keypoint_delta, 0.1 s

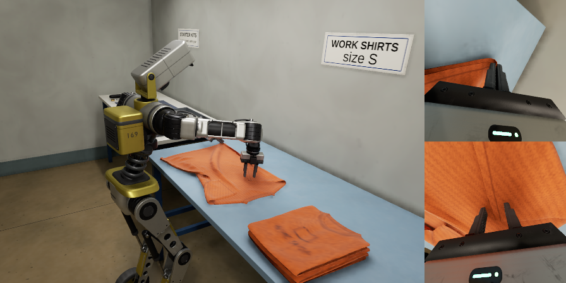R 206 698 1433, -7 100 0, 100 7 4, 38. L 76 692 1914, 60 72 35, 62 -70 37, 2. Base. Camera 724, 1 34 94, 100 -2 0

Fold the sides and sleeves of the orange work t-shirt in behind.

R499504502 L500500500497503499503497502 B500500500
